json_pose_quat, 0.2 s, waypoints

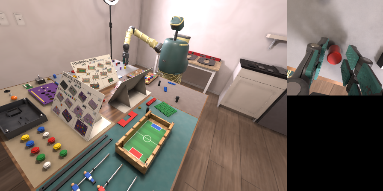R 614 -374 39, 1 1 -100, 26 -96 0, 36. Base. Camera 1702 946 667, -64 -52 -56, -69 71 13
{"arm": {"position": [0.614, -0.374, 0.039], "rotation": [0.003, -0.991, -0.132, -0.004], "gripper": 0.036}, "base": [0.000, 0.000, 0.000]}

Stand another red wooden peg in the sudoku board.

{"arm": {"position": [0.614, -0.372, 0.066], "rotation": [0.004, -0.992, -0.128, -0.005], "gripper": 0.016}}
